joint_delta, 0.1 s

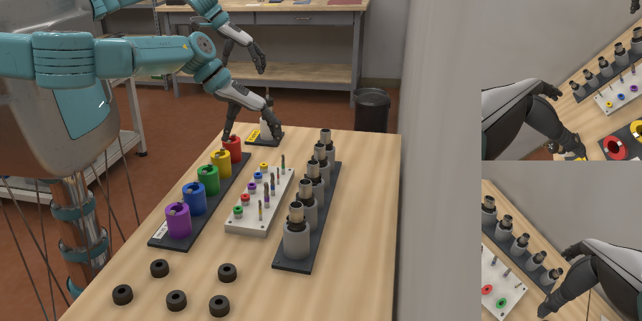R joints 94 21 -102 88 55 -67 78, 563 -70 271, 0 0 -100, 100 0 0, 96, tips 15 -12 123, 24 105 124, 6 106 125. L joints 110 69 -113 122 60 -61 62, 461 299 314, 0 0 -100, -100 0 0, 96, tips 15 12 123, 24 -105 124, 6 -106 125. Torso joints 476. Base. Camera 773 -958 702, -23 85 -47, 97 22 -6

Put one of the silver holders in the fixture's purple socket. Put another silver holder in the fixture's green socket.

R500503500502500501500500 L500498501502499498503500 B526550478
